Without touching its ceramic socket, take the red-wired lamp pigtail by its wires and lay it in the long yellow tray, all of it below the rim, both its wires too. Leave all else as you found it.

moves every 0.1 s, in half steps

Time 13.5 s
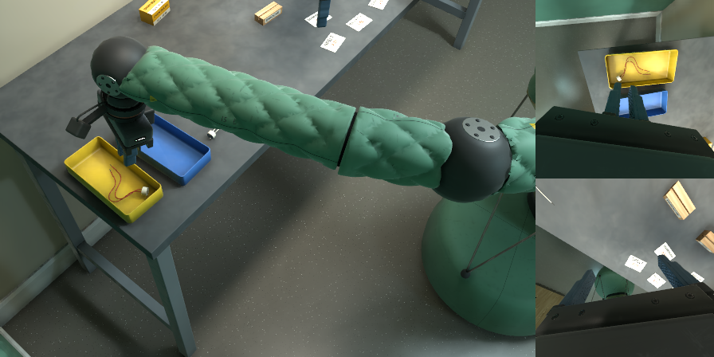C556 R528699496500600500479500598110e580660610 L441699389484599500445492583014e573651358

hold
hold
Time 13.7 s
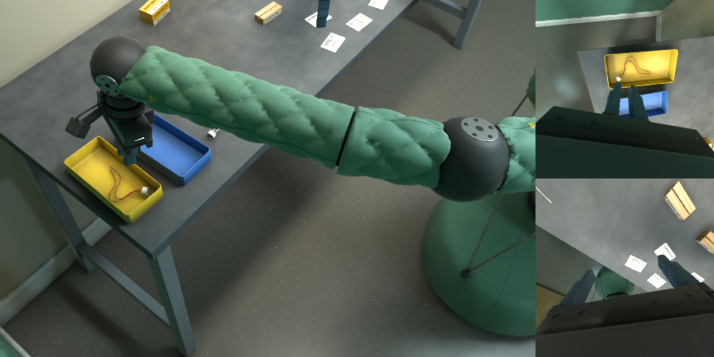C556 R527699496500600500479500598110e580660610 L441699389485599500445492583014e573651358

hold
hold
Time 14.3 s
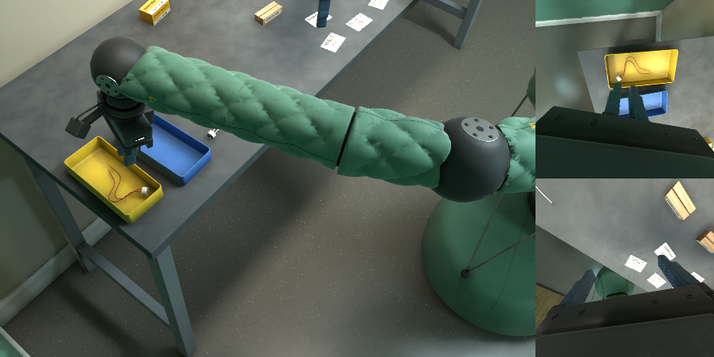C556 R528699496500600500479500598110e580660610 L441699389485599500445492583014e573651358

hold
hold
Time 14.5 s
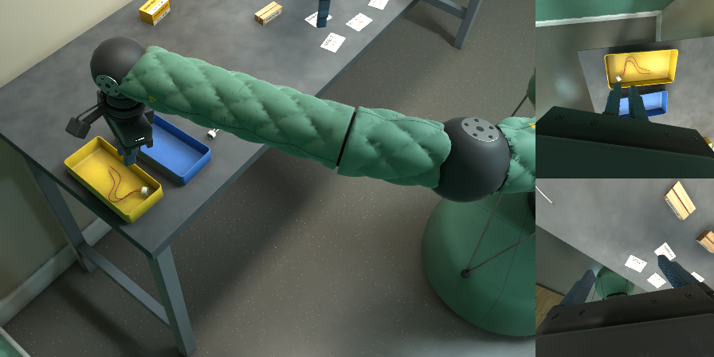C556 R528699496500600500479500598110e580660610 L441699389485599500445492583014e573651358

hold
hold
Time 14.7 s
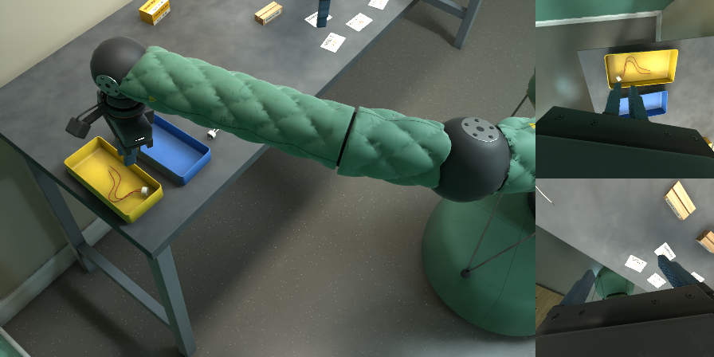C556 R528699496500600500479500598110e580660610 L441699389485599500445492583014e573651358

hold
hold
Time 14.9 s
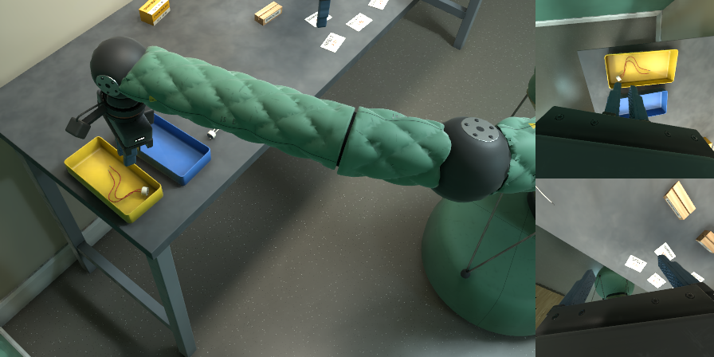C556 R528699496500600500479500598110e580660610 L441699389485599500445492583014e573651358

hold
hold
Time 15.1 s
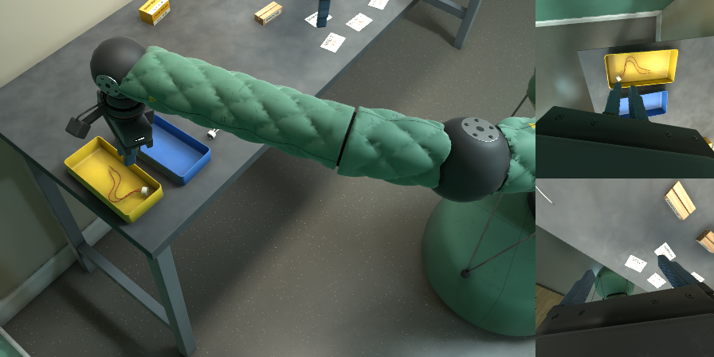C556 R528699496500600500479500598110e580660610 L441699389485599500445492583014e573651358

hold
hold
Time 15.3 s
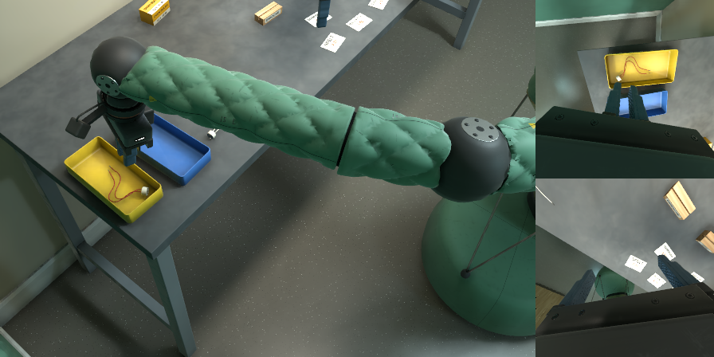C556 R528699496500600500479500598110e580660610 L441699389485599500445492583014e573651358

hold
hold
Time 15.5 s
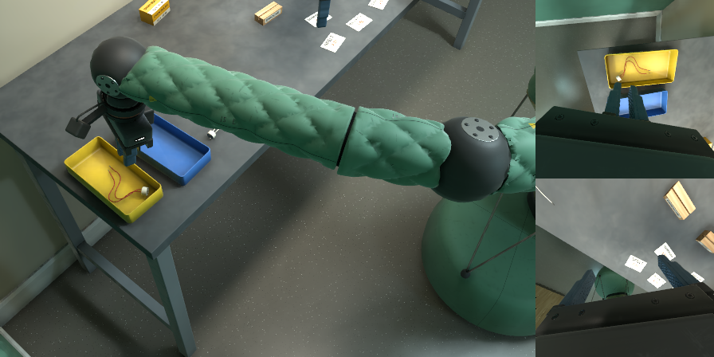C556 R528699496500600500479500598110e580660610 L441699389485599500445492583014e573651358

done
